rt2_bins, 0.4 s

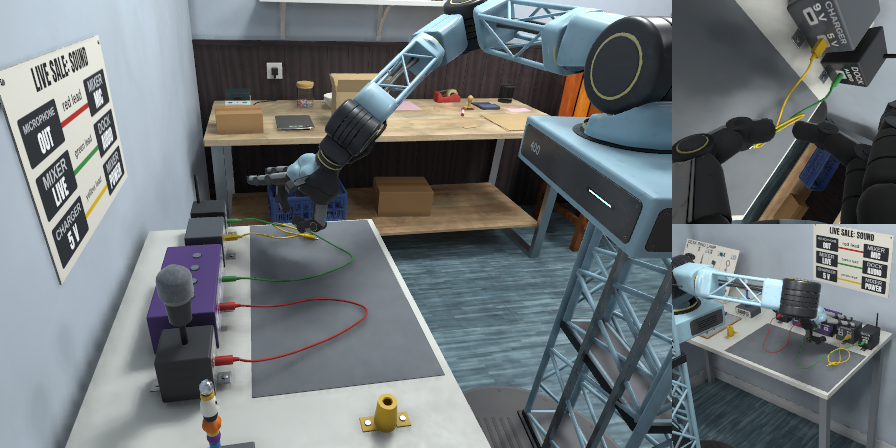R 613 -244 96, 47 -27 -84, 62 -57 53, 17, tips 0 -21 158, 30 118 162, 0 19 160, -30 125 157. Base. Camera 543 669 572, -4 -88 -48, -100 2 3

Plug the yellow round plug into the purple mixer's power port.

0 116 108 118 160 152 43 226 128 128 128 128 130 127 128 128 128 128 128 128 128 128 128
